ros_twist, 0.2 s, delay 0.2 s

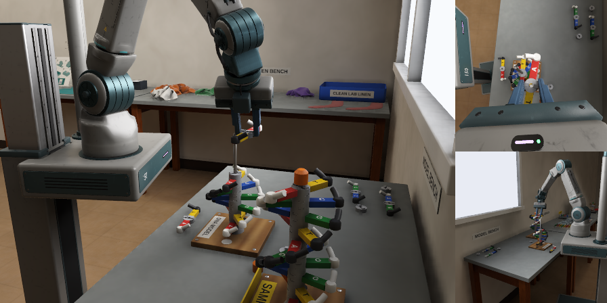R 434 -157 1057, 4 46 -89, 100 -8 0, 28. Base. Camera 489 -999 1253, -11 95 -28, 99 11 -1

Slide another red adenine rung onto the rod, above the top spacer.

twist: {linear: {x: -0.058, y: 0.064, z: -0.007}, angular: {x: -0.02, y: 0.00, z: 1.13}}
gripper: {position: 0.018}
cmd_vel: {linear: {x: 0.000, y: 0.000}, angular: {z: 0.00}}
